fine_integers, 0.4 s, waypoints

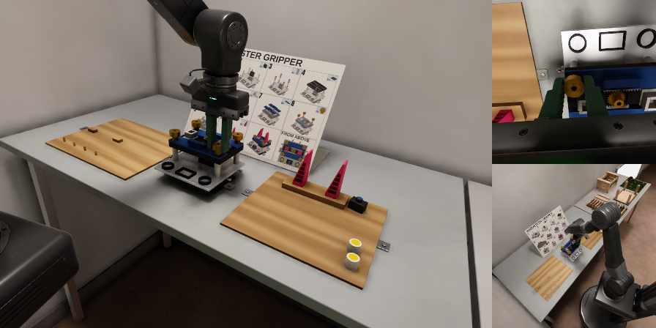R 457 -249 111, 0 0 -100, 20 98 0, 23. Base. Camera -116 -477 399, 85 24 -47, 31 -95 7
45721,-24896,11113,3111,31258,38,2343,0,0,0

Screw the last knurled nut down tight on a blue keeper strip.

45741,-24911,11106,3163,31265,51,3500,8,1,0
